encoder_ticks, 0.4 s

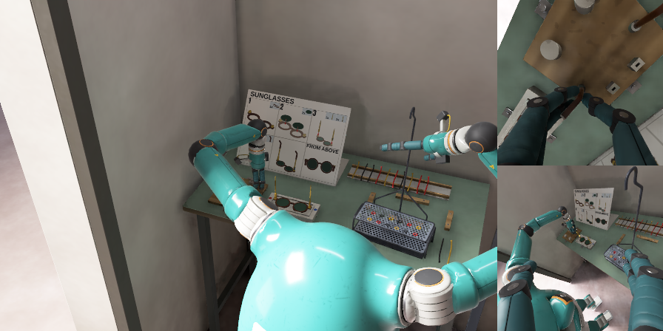R joints 98 59 -17 117 -69 82 -43, 335 -29 483, 23 78 -58, 78 -51 -37, 126, tips 0 -75 146, 12 74 147, -12 74 147. L joints 64 90 -65 77 -80 79 51, 440 550 50, -5 -1 -100, 66 75 -4, 3, tips 0 10 146, 12 -9 147, -12 -12 146. Torso joints 470. Base. Camera -856 -442 1312, 64 50 -58, 60 -80 -3
3159,2720,1851,3382,1260,2982,1561,126,0,-75,146,12,74,147,-12,74,147,2780,3070,1309,2929,1140,2948,2627,3,0,10,146,12,-9,147,-12,-12,146,470,0,0,2048

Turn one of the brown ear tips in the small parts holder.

3159,2720,1851,3382,1260,2982,1561,126,0,-75,146,12,74,147,-12,74,147,2781,3070,1309,2929,1140,2948,2627,0,0,10,146,12,-8,146,-12,-5,147,470,0,0,2048
